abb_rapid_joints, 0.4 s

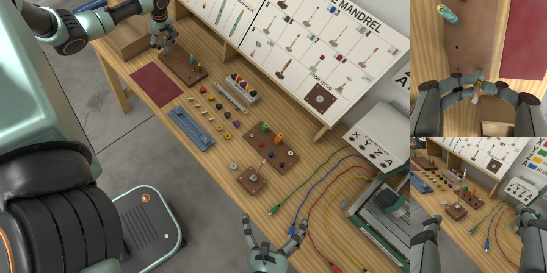R joints -41 58 102 -14 25 119, 408 -351 194, 75 55 -36, 66 -65 39, 126, tips 0 -75 146, 12 74 147, -12 74 147. L joints 17 24 71 21 -85 1, 508 426 80, 6 3 -100, -99 -14 -6, 5, tips 0 12 128, 12 -11 130, -12 -10 130. Torso joints 931. Base. Camera 170 -336 927, 27 35 -90, 84 -54 4
T_ROB_R: MoveAbsJ [-41.1,57.9,101.9,-14.4,24.6,119.0], vmax, fine, tool0;
T_ROB_R: g_MoveTo 126.1;
T_ROB_R: Set_thumb [0.0,-74.9,145.6];
T_ROB_R: Set_index [11.5,73.6,146.7];
T_ROB_R: Set_middle [-11.5,73.6,146.7];
T_ROB_L: MoveAbsJ [16.6,23.7,70.9,21.4,-85.5,0.8], vmax, fine, tool0;
T_ROB_L: g_MoveTo 5.4;
T_ROB_L: Set_thumb [0.0,12.4,128.5];
T_ROB_L: Set_index [11.5,-10.7,130.4];
T_ROB_L: Set_middle [-11.5,-9.5,130.0];
Set_torso [931.4];
Set_base [0.0,0.0,0.0];

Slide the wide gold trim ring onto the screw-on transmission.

T_ROB_L: MoveAbsJ [16.6,23.7,70.7,21.4,-85.4,0.7], vmax, fine, tool0;
T_ROB_L: g_MoveTo 6.8;
T_ROB_L: Set_thumb [0.0,13.6,128.2];
T_ROB_L: Set_index [11.5,-12.2,130.4];
T_ROB_L: Set_middle [-11.5,-11.1,130.0];
Set_base [-0.2,0.2,0.0];
